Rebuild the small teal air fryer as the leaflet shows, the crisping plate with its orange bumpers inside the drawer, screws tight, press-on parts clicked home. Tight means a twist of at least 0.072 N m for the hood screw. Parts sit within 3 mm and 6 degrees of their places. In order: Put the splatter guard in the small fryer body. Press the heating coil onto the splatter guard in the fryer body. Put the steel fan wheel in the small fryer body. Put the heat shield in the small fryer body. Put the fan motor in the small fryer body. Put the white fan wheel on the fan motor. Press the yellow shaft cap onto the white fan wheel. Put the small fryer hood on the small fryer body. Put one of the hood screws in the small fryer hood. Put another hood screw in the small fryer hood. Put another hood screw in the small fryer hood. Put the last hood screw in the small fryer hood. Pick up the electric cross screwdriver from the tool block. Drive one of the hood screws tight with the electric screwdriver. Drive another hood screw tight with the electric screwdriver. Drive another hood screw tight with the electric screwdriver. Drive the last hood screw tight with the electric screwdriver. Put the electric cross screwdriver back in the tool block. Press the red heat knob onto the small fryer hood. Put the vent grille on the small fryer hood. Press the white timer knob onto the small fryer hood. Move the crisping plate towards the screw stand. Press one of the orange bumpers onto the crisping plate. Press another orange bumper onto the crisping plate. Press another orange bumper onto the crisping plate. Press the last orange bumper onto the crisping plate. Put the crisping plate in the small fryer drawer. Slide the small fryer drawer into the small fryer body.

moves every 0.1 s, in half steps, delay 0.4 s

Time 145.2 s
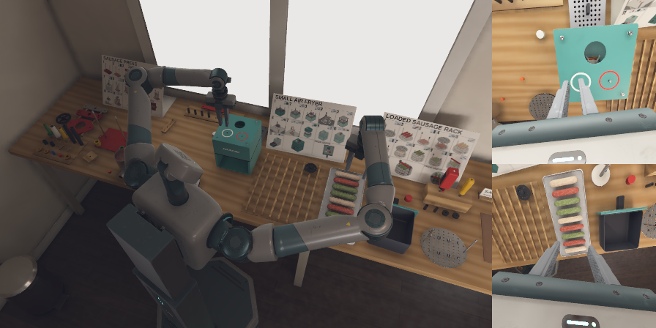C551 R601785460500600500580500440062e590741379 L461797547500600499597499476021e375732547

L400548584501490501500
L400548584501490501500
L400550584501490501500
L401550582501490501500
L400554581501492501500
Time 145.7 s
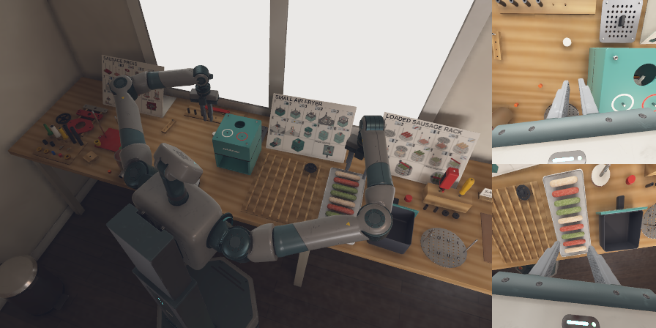C551 R601785461500600500580500440062e590741379 L440806565500600499598500483021e357741546

L401554580503492500500e466528489
L401556580503492500500
L403556581503490500500
L403558581501490501500
L404560579501490501500
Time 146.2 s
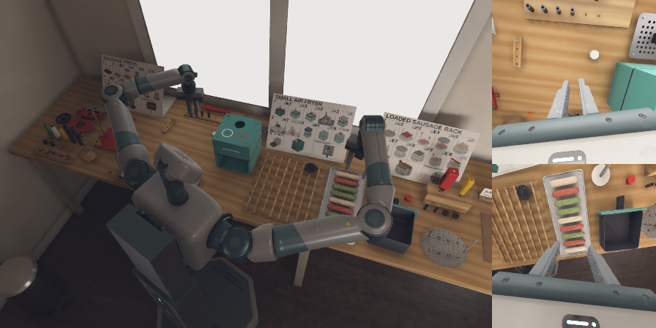C551 R601785461500600500580500440062e590741379 L422816581500600499599500489021e344750543

L405562578501490501500
L407564577503492500500e507522507
L410568574503492500500
L415570571503492500500
L432570557
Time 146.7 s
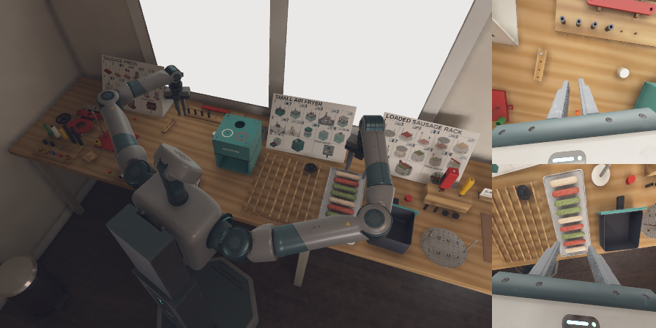C551 R601785461500600500580500440062e590741379 L399829600500600499600500496021e339756541

L458562534501496501500
L482546516
hold
L500508500
hold
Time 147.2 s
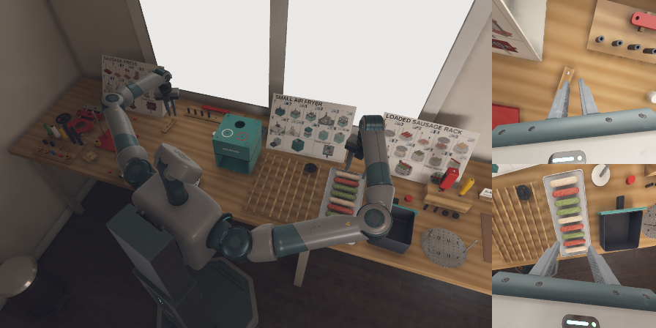C551 R601785461500600500580500440062e590741379 L381844616500600499600500502021e341761542

hold
hold
hold
hold
L503496494
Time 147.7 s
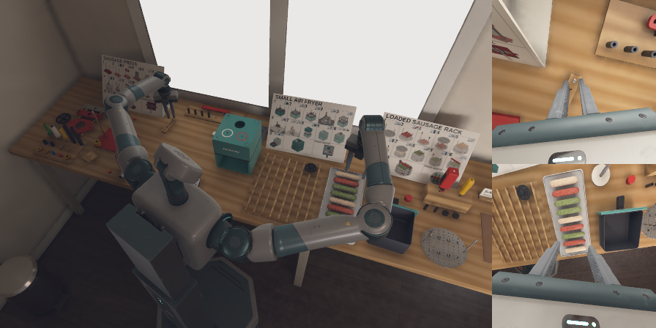C551 R601785461500600500580500440062e590741379 L379850618500600499600500503021e343764543

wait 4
L500510497
L501524499
L501534499
L500532500
L499522499503498500500
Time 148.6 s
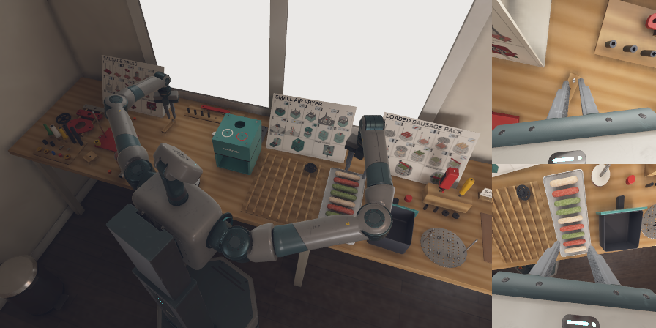C551 R601785461500600500580500440062e590741379 L379850618500600500600500503021e342764543

hold
hold
L500498497500500500479
hold
hold
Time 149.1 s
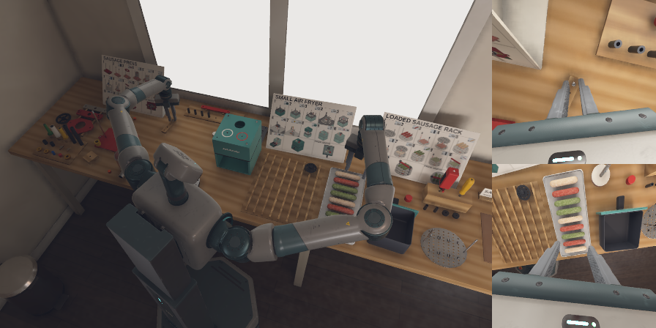C551 R601785461500600500580500440062e590741379 L379856618500600500600500503021e344766544

hold
hold
hold
L500470497
L501442496e497476497
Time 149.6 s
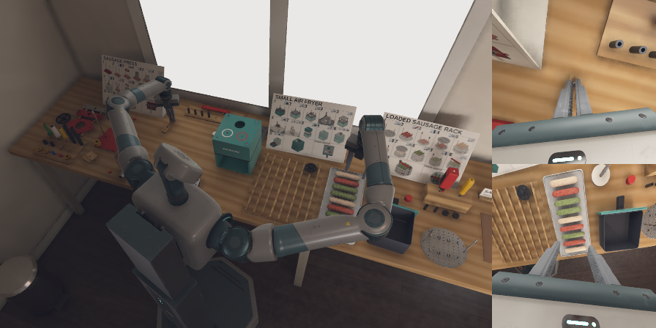C551 R601785461500600500580500440062e590741379 L379857618500600500600500503008e343766544

L504408493e493462496
L511390483
L530386465500502500500
L551394443
L566408425
L575418413497502500500
L580428408497504500500e493474493
